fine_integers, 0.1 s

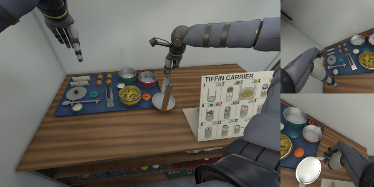R 533 -397 175, -19 12 -97, 81 -54 -22, 0, tips 15 41 123, 24 53 125, 6 54 125, -10 43 56, -22 41 51. L 593 -20 358, 0 0 -100, -100 0 0, 96, tips 15 12 123, 21 -106 124, 4 -106 125, -13 -107 122, -28 -104 102. Head -26 44. Camera 125 -37 549, 64 -31 -70, -44 -90 0
53277,-39679,17493,-25912,-13846,1580,0,1544,4133,12339,2396,5298,12472,639,5361,12484,-1036,4286,5603,-2194,4145,5085,59322,-2023,35832,22221,-22204,-29,9600,1509,1197,12309,2108,-10567,12423,399,-10621,12529,-1252,-10688,12155,-2814,-10439,10221,-4561,7729

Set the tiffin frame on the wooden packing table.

52340,-37063,17674,-24745,-15836,1882,30,1954,8039,9838,1857,3324,11462,485,3365,11201,-1074,4242,5563,-2152,4141,5079,59234,-1951,35886,22221,-22208,1,9600,1509,1197,12309,2108,-10567,12423,399,-10621,12529,-1252,-10688,12155,-2814,-10439,10221,-4561,7729
